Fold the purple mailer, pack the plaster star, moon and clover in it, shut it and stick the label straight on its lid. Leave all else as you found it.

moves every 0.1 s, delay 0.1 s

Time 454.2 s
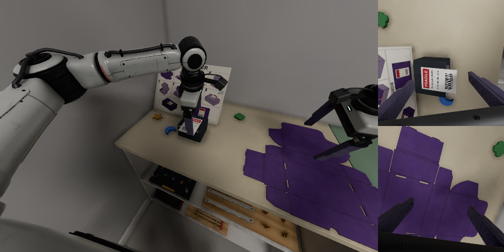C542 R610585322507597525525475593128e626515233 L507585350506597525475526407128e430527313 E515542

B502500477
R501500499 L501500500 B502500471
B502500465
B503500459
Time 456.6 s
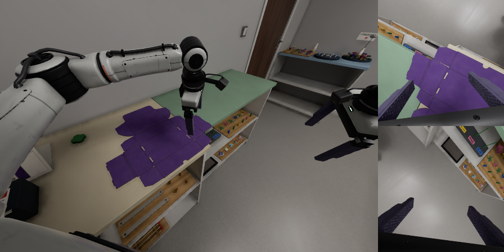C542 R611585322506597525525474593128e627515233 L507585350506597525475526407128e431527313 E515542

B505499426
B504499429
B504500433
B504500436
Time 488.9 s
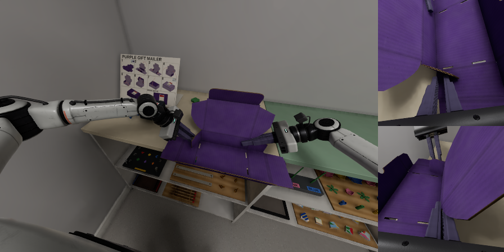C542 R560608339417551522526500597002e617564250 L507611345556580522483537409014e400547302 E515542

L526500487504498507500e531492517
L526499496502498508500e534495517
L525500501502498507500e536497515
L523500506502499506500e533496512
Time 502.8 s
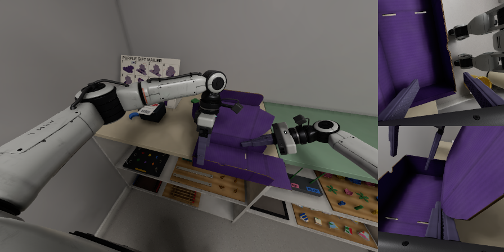C542 R560610339417551524528500596002e617565249 L516604319499597475470476408105e445544314 E515542

L517517486507496474500e452521492
L516516488507497476500
L510509492504498485500
hold
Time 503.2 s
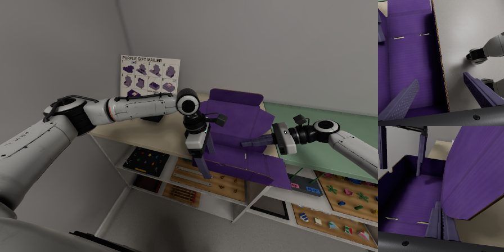C542 R560610339417551524528500596002e617565249 L522610313536592487472497404105e424553311 E515542

L501501500500500499500
hold
hold
R500502500500500499512 L500500500500500500460
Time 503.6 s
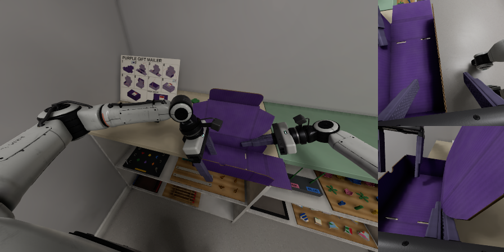C542 R560610339417551524528500596002e617565249 L523611312541591488472500404105e421555310 E515542

L500500500500500500460
L500500501500500500460
hold
R500499501 L500500500500500500460
L500500499500500500460
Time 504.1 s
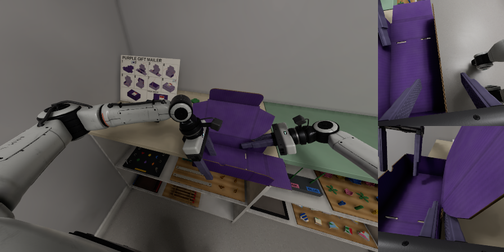C542 R560610339418552524528500596014e617565249 L523611312541591488472500404082e421555310 E515542

L500501500500500500460
L500501500500500501460
L500500500500500501460
L500500500500500500466
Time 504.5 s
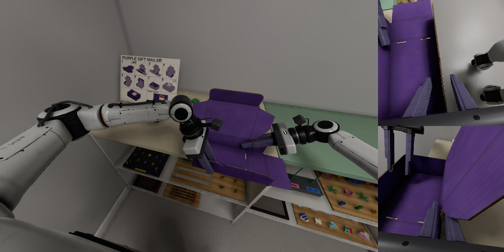C542 R560610339418552524528500596014e617564249 L523611312540591488472500404033e421555310 E515542

hold
hold
hold
hold
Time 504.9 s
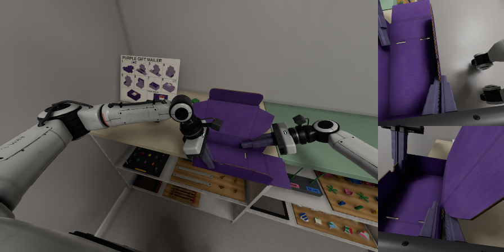C542 R560610339418552524528500596014e617564249 L523611312541591489472500404002e421554310 E515542

R504500499
R522500494
R541501488
R550500485
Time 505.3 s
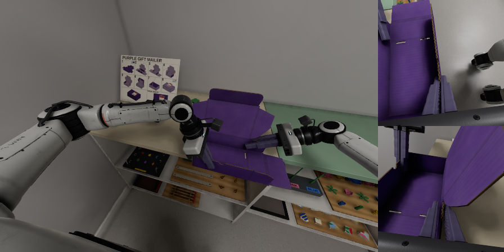C542 R567610338418552524528500596014e618564248 L523611312541591489472500404002e421555310 E515542

R550500485e506495493
R550500485e504493498
R547501490500500499500e499494504
R533502511502502494500e493491514
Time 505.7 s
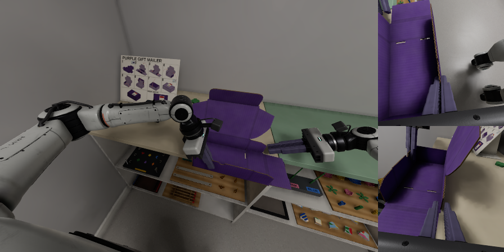C542 R589611331418552524528500596014e621563245 L523611312541591489472500404002e421555310 E515542

R514504532504504488500
R492504533504504486500
R474503523503504487500
R464502514503504489500
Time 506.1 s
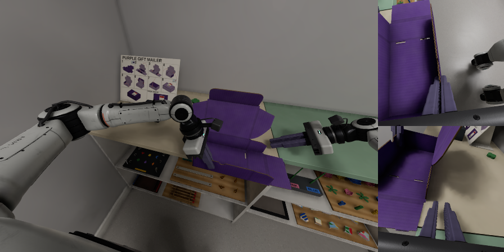C542 R592612341428563530532490594014e618559250 L523611312541591488472500404002e421555310 E515542

R462501507503503490500
R478501488504504490500e519490473
R495500468505505490500
R495500460506505488500
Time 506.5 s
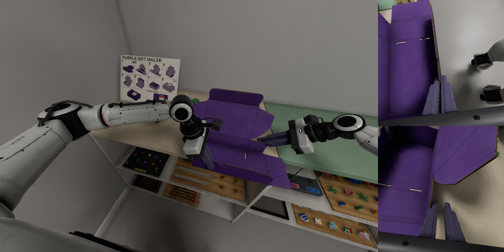C542 R580612340442572538535480591014e624557242 L523611312540591488472500404002e422554310 E515542

R483501464505504486500
R471501474504504485500
R464500483503504485500
R465499493502503487500
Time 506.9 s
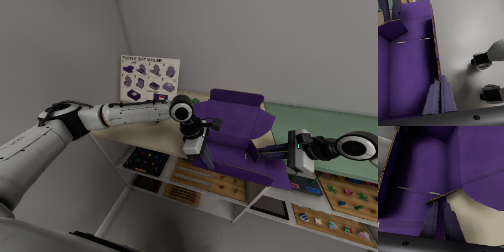C542 R572612327462579548536464586014e632551227 L523611312540591488471500404002e421555310 E515542

R470499502500502490500
R476499510498502492500
R479500514498502492500
R484501517498502493500
